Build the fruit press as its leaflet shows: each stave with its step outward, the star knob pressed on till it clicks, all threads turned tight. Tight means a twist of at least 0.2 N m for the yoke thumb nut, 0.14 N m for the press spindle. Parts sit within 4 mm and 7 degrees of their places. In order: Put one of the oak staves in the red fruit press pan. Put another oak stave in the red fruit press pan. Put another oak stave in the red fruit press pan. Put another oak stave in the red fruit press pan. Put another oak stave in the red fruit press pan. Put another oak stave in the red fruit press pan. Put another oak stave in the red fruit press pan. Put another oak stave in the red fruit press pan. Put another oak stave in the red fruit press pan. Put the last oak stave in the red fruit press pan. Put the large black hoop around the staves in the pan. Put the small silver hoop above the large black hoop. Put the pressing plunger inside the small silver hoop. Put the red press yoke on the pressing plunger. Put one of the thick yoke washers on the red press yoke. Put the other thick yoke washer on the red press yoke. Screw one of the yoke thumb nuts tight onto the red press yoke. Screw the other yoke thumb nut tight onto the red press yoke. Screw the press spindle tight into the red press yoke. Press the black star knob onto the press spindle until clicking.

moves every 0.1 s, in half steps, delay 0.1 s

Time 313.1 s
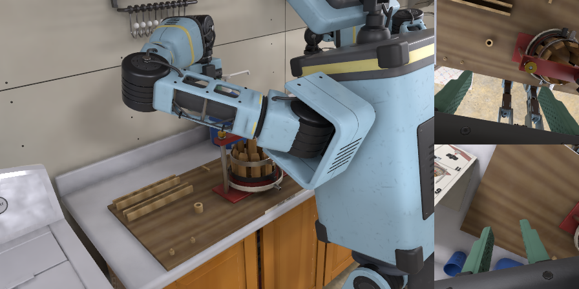C524 R585605594500600500482500402036e659546568 L485581498500600500578500563090e460543427

done
